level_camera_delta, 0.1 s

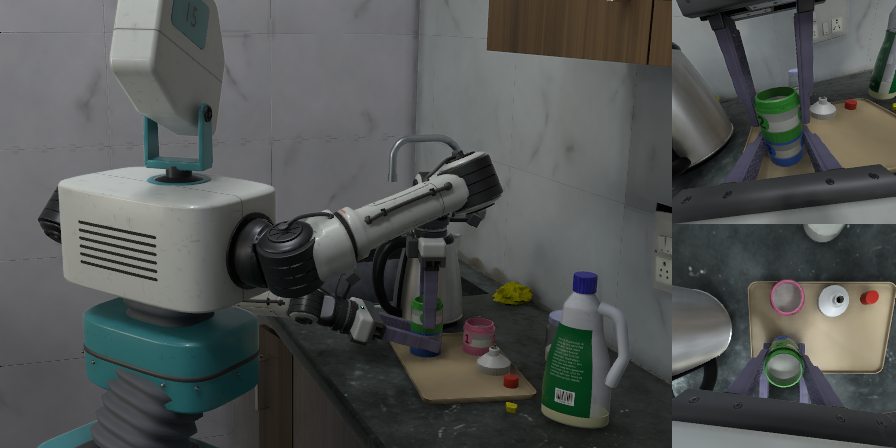R 187 579 1641, 0 100 0, 0 0 -100, 61. L 193 627 1642, 94 31 13, 14 0 -99, 62. Base. Camera 657, 0 23 97, 100 -1 0

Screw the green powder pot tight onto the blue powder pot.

R500500501500507500492 L500500500500499500492 B500500500
